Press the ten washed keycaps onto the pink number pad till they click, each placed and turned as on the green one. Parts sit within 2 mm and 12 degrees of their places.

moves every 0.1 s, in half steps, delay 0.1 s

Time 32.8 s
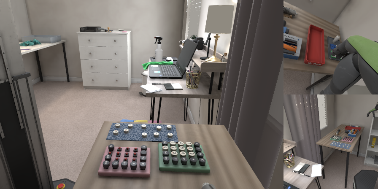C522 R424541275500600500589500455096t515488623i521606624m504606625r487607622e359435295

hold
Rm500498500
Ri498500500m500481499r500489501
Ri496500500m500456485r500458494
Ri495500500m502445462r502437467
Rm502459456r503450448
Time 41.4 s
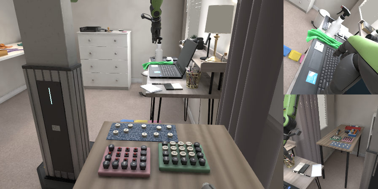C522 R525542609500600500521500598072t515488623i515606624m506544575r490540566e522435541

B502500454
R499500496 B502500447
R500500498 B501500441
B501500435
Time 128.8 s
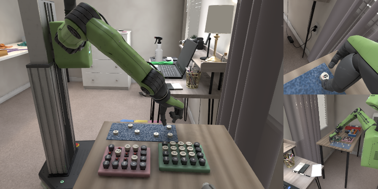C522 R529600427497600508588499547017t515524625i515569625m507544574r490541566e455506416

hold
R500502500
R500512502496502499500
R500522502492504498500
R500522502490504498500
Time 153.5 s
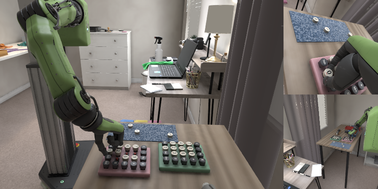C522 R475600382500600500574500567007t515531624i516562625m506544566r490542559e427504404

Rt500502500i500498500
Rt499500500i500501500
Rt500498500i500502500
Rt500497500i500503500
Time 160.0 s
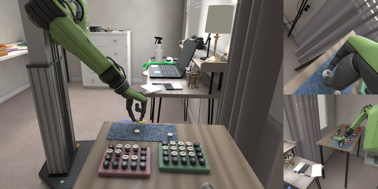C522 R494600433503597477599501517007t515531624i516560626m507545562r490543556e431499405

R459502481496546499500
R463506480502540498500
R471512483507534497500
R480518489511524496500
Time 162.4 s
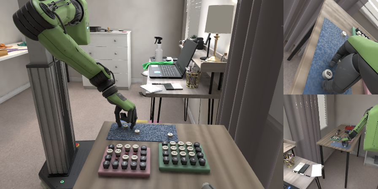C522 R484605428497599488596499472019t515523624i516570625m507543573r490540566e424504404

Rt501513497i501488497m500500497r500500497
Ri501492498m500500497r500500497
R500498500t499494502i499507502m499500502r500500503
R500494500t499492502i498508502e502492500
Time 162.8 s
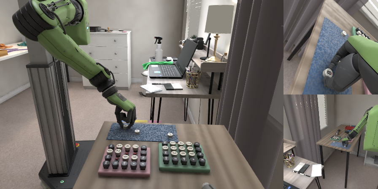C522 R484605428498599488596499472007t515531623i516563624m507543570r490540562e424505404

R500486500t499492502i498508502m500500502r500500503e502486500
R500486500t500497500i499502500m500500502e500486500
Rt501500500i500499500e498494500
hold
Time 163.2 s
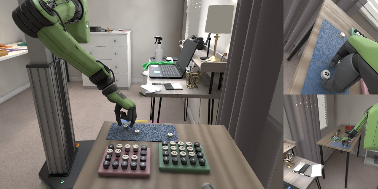C522 R484603428497599488596499472018t515524624i515570626m506543574r490540566e424503404

Rt500501500
Rt500501500
hold
R500496502
R503490505494494501500
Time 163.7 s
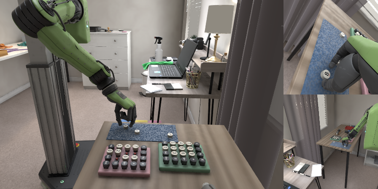C522 R484602428498599488596499472017t515525625i515569626m506543574r490540566e424502404

R511486506491488502500
R526488512497478503500
R541494519504468501500
R549498519512458501500
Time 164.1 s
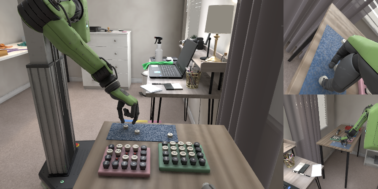C522 R488600430498599484599500485017t515525625i515569626m506543574r490540566e428499405

R546500516518452500500
R537500510522448503500
R522502505526446504500
R501502496527446506500
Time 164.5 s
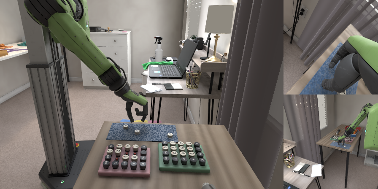C522 R497600433500600498598501521016t515525625i515569626m506543574r490540566e433495405

R478500487527450510500
R459498481524454511500
R451496479522458511500
R451496481519466508500
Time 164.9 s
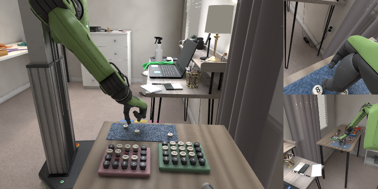C522 R491600431491599515584500554016t515525625i515569626m506543574r490540566e436494406

R458496485513476507500
R475498493507488506500
R492498498502496502500
hold
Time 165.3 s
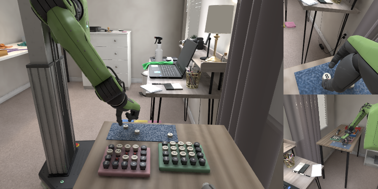C522 R484600428484597521575498566016t515525625i515569626m506543574r490540566e436495406

hold
R502510502493502496500
R501520504485502493500
R499522504484500490500
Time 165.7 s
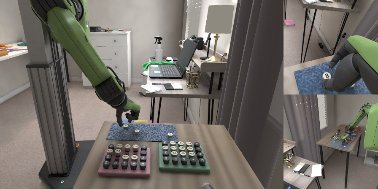C522 R484601428486598517575499566016t515525625i515569626m506543574r490540566e436495406

R500518502486500491500t500505500i500494500
R500512502491500494500
R500504500497500495500t500505500i501493500
Rt500505500i501494500
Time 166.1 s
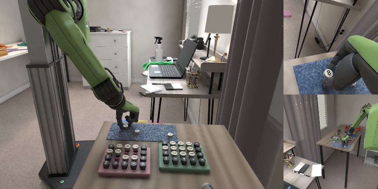C522 R484605428492599509575500566010t515529625i515564626m506543574r490540566e435496406

R500500500
Rt500503499i500496499
Rt501507498i501492497m500500498r500500498
Rt500509497i501490496m500500497r500500497
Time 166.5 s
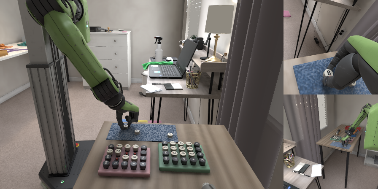C522 R485605428493599509575500566007t515530625i516561626m506543574r490540565e434496405

R500490500t501511497i502490497m500500497r500500497e500488500
R500472502i502490497m500500497r500500497e500472500
R500458502t501512497m500500497r500500497e502458500
R498456502m500500497r500500497e500456500
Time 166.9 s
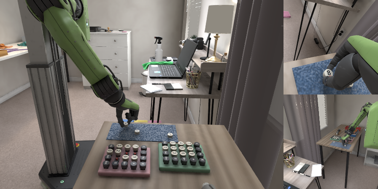C522 R485601428492599509575500566006t515531624i516561626m506544570r490540562e434494405

R498462500m500500497r500500497e500462500
R500478500i501489496m500500497r500501497e500476500
R500494500
Rm500500497r500501498
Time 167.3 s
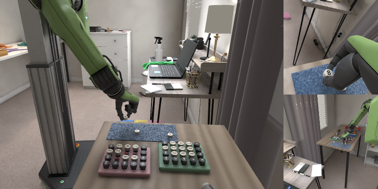C522 R484594428492599509575500566006t515531624i516561625m506544566r490541558e434486405

hold
hold
R505500487500512502500m500501498r500501499
R512500472499524504500
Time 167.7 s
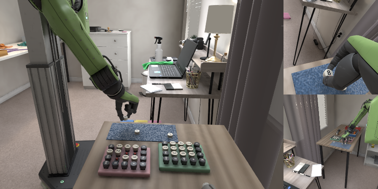C522 R485595427492599509577500564006t515531624i516561625m506544564r490542556e433486405

R515502458499534504500
R517502448499542504500
R519502439501550504500
R521502433502556502500
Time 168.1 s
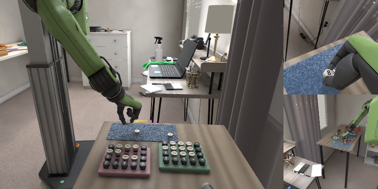C522 R488595418492599511591503542007t515531624i516561625m506545563r490543556e431487405

R521502431502560502500
R519500430500562502500
R517500430500562502500
R515498430500562500500
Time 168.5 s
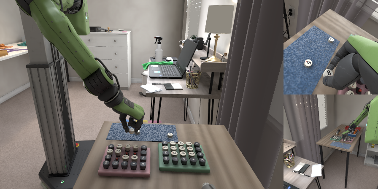C522 R493595401496599516600505493007t515531624i516561625m506545563r490543556e427490404

R513498431498562498500
R508496436497560497500
R504496446494556499500
R502496451494552499500
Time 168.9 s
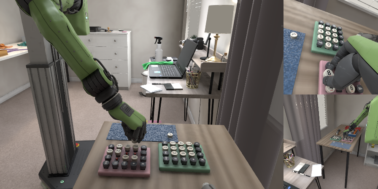C522 R495595387505599514587503450007t515531624i516561625m506545563r490543556e428489405

R502496462494542499500
R500498471494532499500
R499498485496518499500
hold
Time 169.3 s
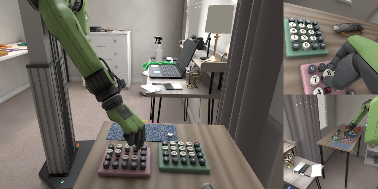C522 R495594381509599509573500431007t515531624i516561625m506545563r490543556e433487405

hold
hold
R502504500
R500516500e506514501
R500528500e504526501
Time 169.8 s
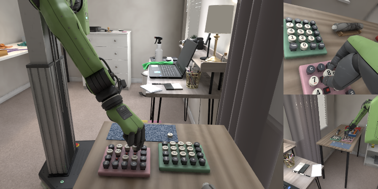C522 R495595381509599509572500431007t515531624i516561625m506545563r490543556e434487406

R500530500e502530500
R502520500e502518500
R502506500500500500500e502506500
Re502498500
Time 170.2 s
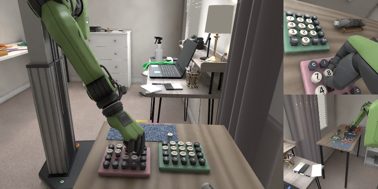C522 R496600380508599509572500431007t515531625i516561625m506545563r490543556e435492406

hold
hold
Rt501508497i501493498
Rt500502499i500498499
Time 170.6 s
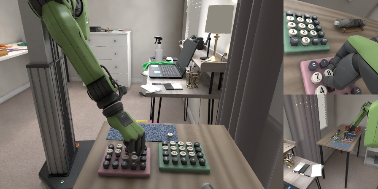C522 R495600380508599509572500431007t515531625i516561625m506545563r490543556e435492406

Rt500499500i500501500
Rt500498500i500502500
Rt500497500i500503500
Rt500496500i500504500
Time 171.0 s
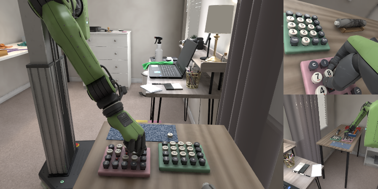C522 R496600380508599509572500431010t515529624i516563625m506545563r490543556e435492406

Rm500500502r500499502
Rm500499502
R500498500502500498500
R498496498515498495500
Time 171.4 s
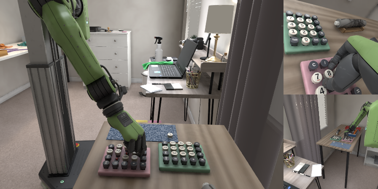C522 R496600381508599509572500431013t515527624i516565625m506544564r490542557e434492405

R499490496528494492500t501498500
R499484496530488492500
R502478500526486491500t500499500i499502500m500500503r500499502
R514480519520486492500m500500506r500499505
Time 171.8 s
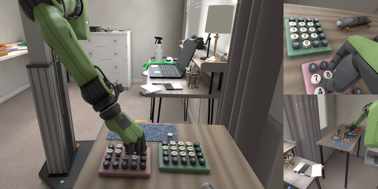C522 R496598380512596525575508435015t515525624i516566625m506544564r490542558e429494405

R524484542511488494500i500502500m500500506r500499506
R530494560503490497500r500500505
R529502572497492497500m500500502r500500503
R519514584490498500500m500500502r500500502
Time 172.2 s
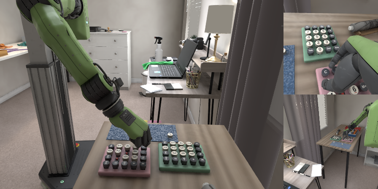C522 R501595390513593535582510443017t515524624i515569625m506544571r490540564e429494405

R503518591483502502500m500500502
R488516592477506503500m500500502
R479508588476508505500m500500502
R471500576478508508500
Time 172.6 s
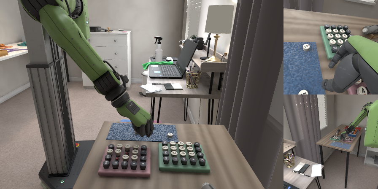C522 R501598409512597522580503441017t515524624i515569625m506543573r490540566e433492405

R473496558482506506500
R483496529491504504500
R494498509
R500502500500500500500
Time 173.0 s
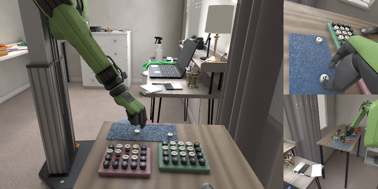C522 R496598419509599511578500437017t515524624i515569625m507543574r490540566e438489406

hold
hold
hold
R500498500
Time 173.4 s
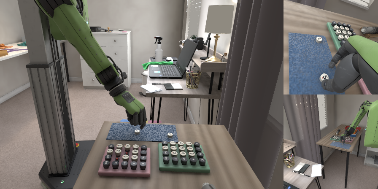C522 R496598418509599511578500437017t515524624i515569625m507543574r490540566e438489406

R500504500e502504500
R500518500e502516500
R500532500e502530500
R500534500e502534500
R500524500e502524500
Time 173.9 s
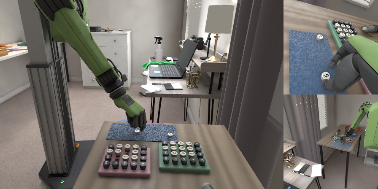C522 R496603418509599511578500437017t515524624i515569625m507543574r490540566e439494407

R500510502e500510500
hold
hold
hold
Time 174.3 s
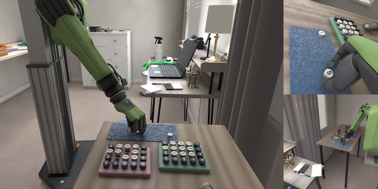C522 R496605419509599511578500437017t515524624i515569625m507543574r490540566e439496407

Rt500502500i500498500
Rt500510500i500490500
Rt500504499i500497499
Rt500501500i500499500
Rt500499500i500499500
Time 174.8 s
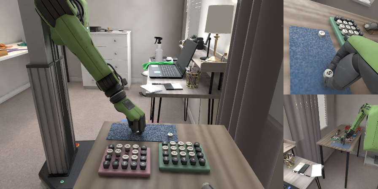C522 R496605419509599511578500437009t515530624i515564625m507543574r490540566e439496407

Rt500505499i500493499m500500499r500500499
Rt501510498i501489498m500500497r500500497
Rt500499500i500501500m500500501r500500501
Rt500503499i500498499m500500501r500500501
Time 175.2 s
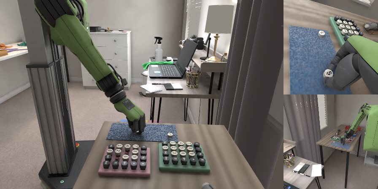C522 R496605418509599511578500437007t515531624i515561625m507543573r490540564e439496407

Rt501507498i501493498m500500499r500500499
Rt501511497i502489497m500500497r500500497
R500494500494500499500m500500497r500500497
R500488502490498498500m500500497r500500497
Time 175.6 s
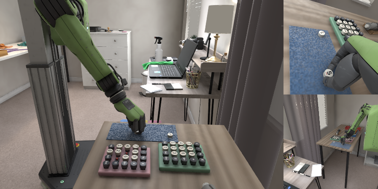C522 R496605418509599511578499437006t515531624i516561625m507543572r490540563e438496406

R502484502486494497500m500500497r500500497
R503480503484490497500m500500497
R519480496486480497500i501491497m500500497r500501497
R536486487490470498500
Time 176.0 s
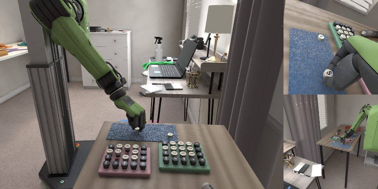C522 R497601418511599502580492441006t515531624i516561625m507544568r490540560e434498405

R547494473496460501500m500500497r500501497
R546498465502452502500
R538498457505446503500
R523492452507444506500m500501498r500501499
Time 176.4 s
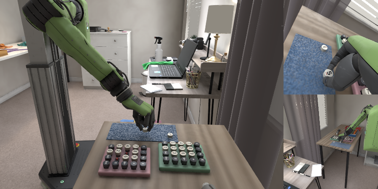C522 R506600412510599502595491471006t515531624i516561625m507544565r490542557e431499405

R507482446507442506500
R495472446505442505500
R482460443505442505500
R469452444505442505500
